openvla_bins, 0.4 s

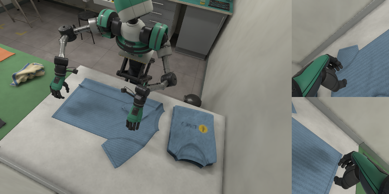R -543 -20 911, -8 57 82, -34 75 -56, 36, tips 15 22 124, 21 72 125, 4 72 125, -13 73 121, -28 75 109. L -84 155 809, -9 60 79, 34 -73 59, 36, tips 15 -22 124, 21 -72 126, 4 -72 126, -13 -73 122, -28 -75 109. Base. Camera 856, 7 -58 -81

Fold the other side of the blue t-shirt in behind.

128 128 128 128 128 128 95 128 128 128 128 128 128 128 128 128 128 128 128 128 128 128 128 128 128 128 128 128 95 128 128 128 128 128 128 128 128 128 128 128 128 128 128 128 163 134 128
